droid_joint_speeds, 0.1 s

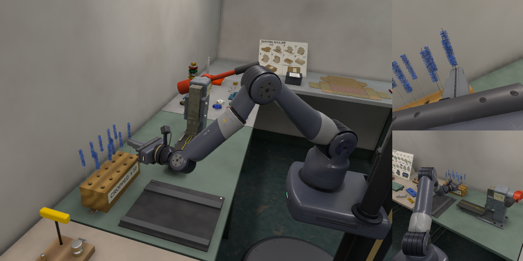R joints -26 62 72 -124 57 144, 747 163 143, 95 -31 -4, -31 -95 0, 1. Torso joints 462. Base. Camera 330 963 660, 20 -87 -46, -96 -26 6

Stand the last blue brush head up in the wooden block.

[0.00, 0.10, -0.03, -0.03, 0.04, 0.06, 1.00, 0.000, 0.000, 0.000, 0.00]
